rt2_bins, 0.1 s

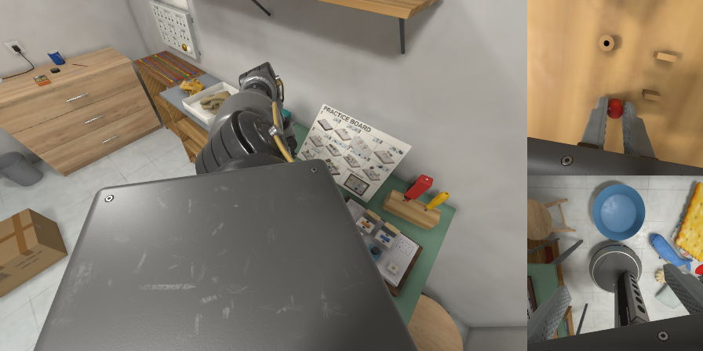R 310 -400 545, 0 0 -100, -64 -77 0, 110. L 244 613 25, 0 0 -100, 83 56 0, 18. Base. Head 80 52. Camera 63 74 821, 11 60 -79, 98 -17 0

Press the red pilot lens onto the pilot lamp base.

0 128 128 128 128 128 128 0 128 128 128 128 128 128 255 128 128 128 128 128
